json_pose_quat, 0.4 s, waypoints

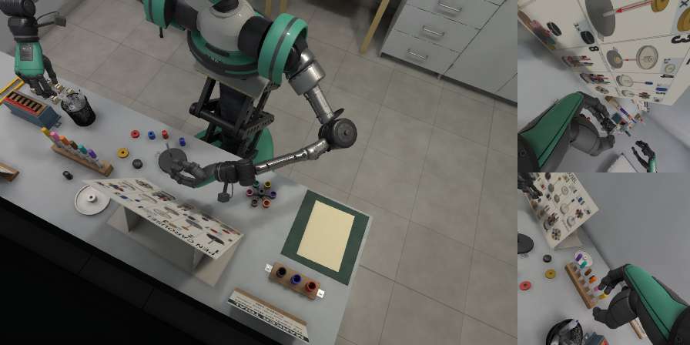R 460 -375 262, -1 1 -100, 85 52 0, 32, tips 15 23 124, 24 70 125, 6 70 125, -10 40 66, -21 39 60. L 480 76 202, 11 -97 22, -32 18 93, 32, tips 15 -23 124, 23 -70 125, 6 -70 125, -10 -40 66, -21 -39 60. Base. Camera 773 451 1072, -42 -15 -90, -47 88 7
{"right": {"position": [0.460, -0.375, 0.262], "rotation": [0.004, -0.490, -0.872, -0.001], "gripper": 0.032, "thumb": [0.015, 0.023, 0.124], "index": [0.024, 0.070, 0.125], "middle": [0.006, 0.070, 0.125], "ring": [-0.010, 0.040, 0.066], "little": [-0.021, 0.039, 0.060]}, "left": {"position": [0.480, 0.076, 0.202], "rotation": [0.765, 0.620, -0.059, 0.163], "gripper": 0.032, "thumb": [0.015, -0.023, 0.124], "index": [0.023, -0.070, 0.125], "middle": [0.006, -0.070, 0.125], "ring": [-0.010, -0.040, 0.066], "little": [-0.021, -0.039, 0.060]}, "base": [0.000, 0.000, 0.000]}

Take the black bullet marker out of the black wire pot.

{"right": {"position": [0.371, -0.415, 0.189], "rotation": [-0.063, -0.367, -0.928, -0.007], "index": [0.024, 0.070, 0.126], "little": [-0.020, 0.039, 0.060]}, "left": {"index": [0.023, -0.070, 0.126], "ring": [-0.010, -0.041, 0.066], "little": [-0.020, -0.039, 0.060]}}
